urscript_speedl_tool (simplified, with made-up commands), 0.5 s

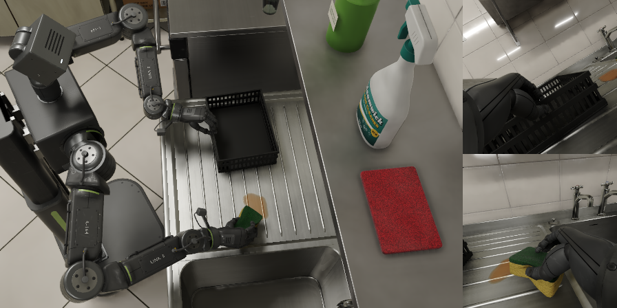R 72 1300 500, 42 62 67, 90 -19 -39, 34, tips 15 14 105, 17 57 105, 3 63 106, -11 59 103, -24 57 92. L -34 1271 804, 63 74 -22, -77 64 -5, 3, tips 14 -31 104, 17 -48 105, 4 -44 105, -11 -42 102, -23 -45 92. Camera 1348, 2 87 49, 100 -2 0

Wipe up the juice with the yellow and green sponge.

right: speedl(in_tool([-0.001, 0.001, 0.003, 0.00, 0.00, 0.00]), a=5)
right: rq_move(194)
right: set_thumb([0.001, -0.002, 0.000])
right: set_index([0.000, 0.000, 0.000])
right: set_middle([0.000, 0.000, 0.002])
right: set_ring([0.000, 0.000, 0.000])
right: set_little([0.000, 0.000, 0.000])
left: speedl(in_tool([-0.001, 0.000, 0.000, 0.00, 0.01, 0.01]), a=5)
left: rq_move(255)
left: set_thumb([0.000, 0.000, 0.000])
left: set_index([0.000, 0.000, 0.000])
left: set_middle([0.000, 0.000, 0.000])
left: set_ring([0.000, 0.000, 0.000])
left: set_little([0.000, 0.000, 0.000])
